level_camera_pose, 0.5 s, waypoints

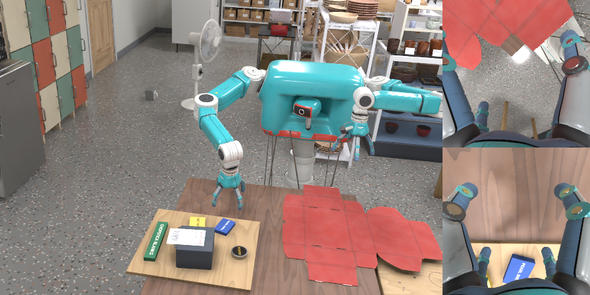R 66 875 1352, 3 98 21, 60 15 -79, 119, tips 0 -66 123, 65 0 123, 0 66 123, -66 0 123. L 536 726 1475, 0 100 0, -99 0 15, 126, tips 0 73 123, 96 0 109, 0 -73 123, -96 0 109. Base. Camera 940, 2 45 90, 100 -4 0
R516719588503598521560515421119t500500500i500500500m500500500r500500500 L634681619500600500401500515126t500500500i500500500m500500500r500500500 B500500500

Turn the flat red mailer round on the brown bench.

R516719588503598520560515421126t500495500i521500492m500505500r477500491 L634681619500600500401500514126i501500499
